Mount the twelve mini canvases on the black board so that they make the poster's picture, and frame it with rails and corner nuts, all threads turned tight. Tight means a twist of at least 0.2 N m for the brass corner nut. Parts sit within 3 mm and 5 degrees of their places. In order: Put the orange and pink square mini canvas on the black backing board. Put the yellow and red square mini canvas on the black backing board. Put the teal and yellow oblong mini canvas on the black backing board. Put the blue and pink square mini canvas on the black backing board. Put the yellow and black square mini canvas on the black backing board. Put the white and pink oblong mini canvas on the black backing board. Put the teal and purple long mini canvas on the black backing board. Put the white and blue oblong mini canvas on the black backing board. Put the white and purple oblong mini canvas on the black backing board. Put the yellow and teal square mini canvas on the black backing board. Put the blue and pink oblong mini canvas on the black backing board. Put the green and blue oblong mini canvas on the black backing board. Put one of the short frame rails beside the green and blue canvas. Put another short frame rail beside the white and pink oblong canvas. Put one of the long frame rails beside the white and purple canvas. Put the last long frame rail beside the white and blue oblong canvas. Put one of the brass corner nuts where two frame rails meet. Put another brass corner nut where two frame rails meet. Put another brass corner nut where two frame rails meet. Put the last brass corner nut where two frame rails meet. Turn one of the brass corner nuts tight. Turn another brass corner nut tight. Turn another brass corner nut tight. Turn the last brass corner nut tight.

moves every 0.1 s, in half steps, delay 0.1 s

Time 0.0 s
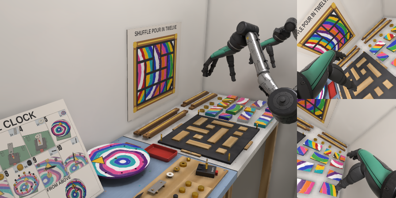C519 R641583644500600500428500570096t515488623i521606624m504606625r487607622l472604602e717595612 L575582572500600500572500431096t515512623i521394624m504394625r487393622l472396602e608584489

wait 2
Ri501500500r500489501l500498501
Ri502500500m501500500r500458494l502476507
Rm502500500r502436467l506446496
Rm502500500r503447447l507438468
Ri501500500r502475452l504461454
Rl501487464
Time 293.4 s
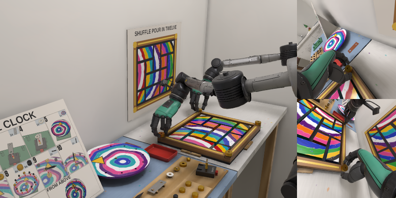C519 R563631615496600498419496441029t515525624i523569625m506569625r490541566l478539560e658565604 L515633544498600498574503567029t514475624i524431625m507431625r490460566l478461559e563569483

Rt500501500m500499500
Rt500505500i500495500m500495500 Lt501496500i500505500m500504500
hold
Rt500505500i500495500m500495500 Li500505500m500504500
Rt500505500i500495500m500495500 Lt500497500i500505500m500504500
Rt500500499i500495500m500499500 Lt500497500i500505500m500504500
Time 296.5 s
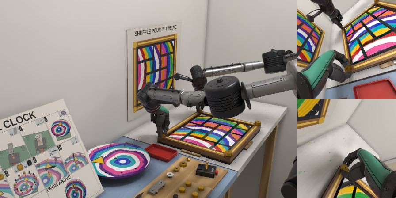C519 R562631615502600504545496589018t514530624i524563625m506563625r490542556l478542551e635570588 L515633544502600502460503408017t515469624i524438625m506436625r490457556l478459551e553568459

Rt503508498i499497499m500496498r500501499 Lt499492498i500504499m500505498
Rt501503499i500499499m500498499r500501500 Lt499497499i500502500m500502499
Rt500499500i500501500m500501500r500499500 Lt500501500i500499500m500499500
Rt500499500i500501500m500501500r500499500 L500498500t500501500m500499500
Rt500499500i500502500m500502500 Lt500502500i500498500m500498500
Rt500498500i500502500m500502500 Lt500502500i500498500m500498500
Rt500496500i500505500m500505500r500500501l500500501 Lt500505500i500495500m500496500
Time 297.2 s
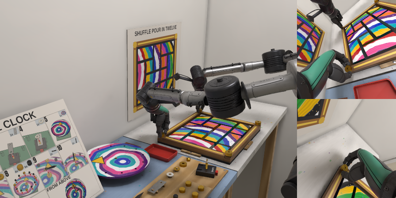C519 R562631615502600504545496589023t514527624i524565625m506565626r490542556l478542551e635570588 L515633544502600502460503408022t515472624i524436625m506434625r490457556l478459551e552568459

Rt501495500i500505500m500506500r500500503l500499501 Lt500505500i500494500m500496500r500503503l501502502
Rr500499503l501498505 Lr500502506l500502505
Rt501498500i500502500m500502500r500499507l500499503 Lm500498500r500501505l500501504
Rl501499506 Lt500501500r500500503l500501503
L500498500r500500502l500499503
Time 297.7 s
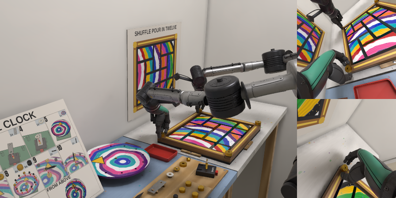C519 R562631615502600504545496589033t515523624i524570625m507571626r490541561l478540555e635570588 L515633544502600502460503408032t515477624i524430625m506429625r490459561l478461555e552568459

R500496500r500500502l501499504 L502496500r500500502
R496482498500492500500r500500502l500500502 L515486493500502500500r500500502l500499503
R490466495500482500500 L535474485500504500500r500500502
R481468488500464502500l500500501 L571476469500506500500r500500502
R469484482498444502500e522486524 L604488456498508502500r500500502l501501501
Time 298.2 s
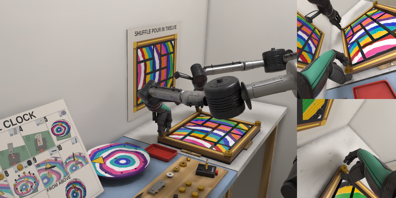C519 R561627614502600504537496593033t515522624i524570625m507571626r490541566l478539559e636568591 L519629542502600502459503409033t515477624i524430625m506429625r490460564l478460559e551567450

R466496477498430500500e524488524 L625498446498508502500r500500502
R464498477498426500500e526490524 L629500446498510500500
R462500477498426500500e526492522 L629500446498510498500
R462500479498426500500 L628502448496510498500
R461498481498426502500 L626500448498510500500e513488441
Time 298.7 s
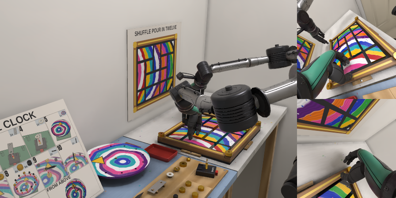C519 R552626609501600503477497597033t515522624i524570625m507571626r490541566l478539560e642566596 L550629529500600500452500412033t515477624i524430625m506429625r490460566l479461560e553565427

R462498479498426502500 L627502446498510500500e514486447
R464498479498428502500 L625500446498510500500
R464500479498430500500 L622500447496508500500
R471514486498446500500 L595512461498506500500
R481526490500464502500 L562526475498504500500
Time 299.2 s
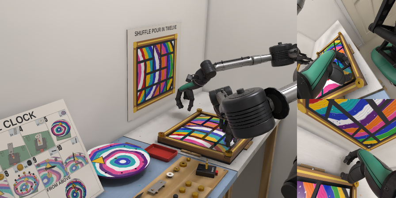C519 R542626604501600502424499565033t515522624i524570625m507571626r490541566l478539560e645565598 L582629515498600499445498417033t515477624i524430625m506429625r490460566l479461560e557564416

R490526497500484502500 L527526488
R496514498 L510514497
hold
R502500500 L500500500
R502500500500500500500
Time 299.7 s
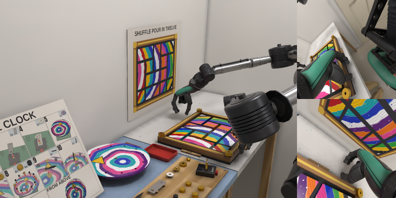C519 R540630603500600502417499556033t515522624i524570625m507571626r490541566l478539560e645566598 L587633513498600498444497417033t515477624i524430625m506429625r490460566l479461560e557565415

R500500500
hold
hold
R500506500 L500506502502502498500
R502514502498500500500 L502512504
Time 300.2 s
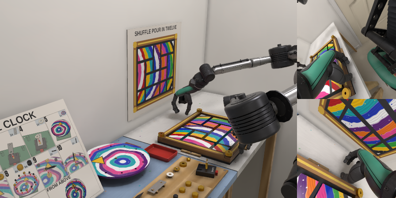C519 R540630603500600502417499556033t515522624i524570625m507571626r490541566l478539560e645567597 L587633513499600498444498417033t515477624i524430625m506429625r490460566l479461560e557565415

R502518500 L502514502502500498500
R502514498 L500512502
R504508496 L494508504
R508502497 L491502507
R508500497 L489500507
